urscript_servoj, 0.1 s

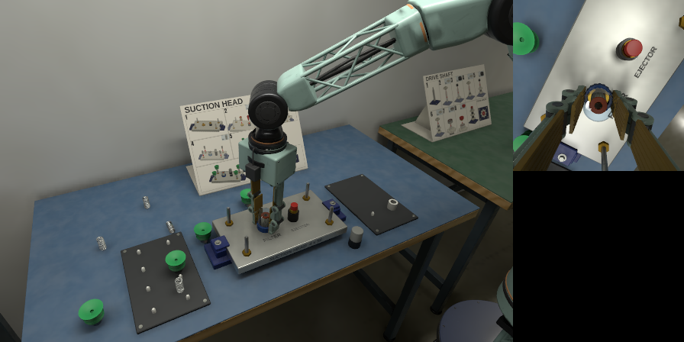R joints 32 46 75 0 59 -51, 817 -483 78, -1 0 -100, -34 94 0, 46. Torso joints 24. Base. Camera 1161 93 707, -39 -72 -57, -88 47 1
servoj([0.5499, 0.8044, 1.3087, -0.0028, 1.0339, -0.8903])
rq_move(189)
set_torso([0.024])
set_base([0.000, 0.000, 0.0000])

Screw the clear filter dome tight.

servoj([0.5492, 0.8042, 1.3091, -0.0015, 1.0301, -0.5333])
rq_move(202)
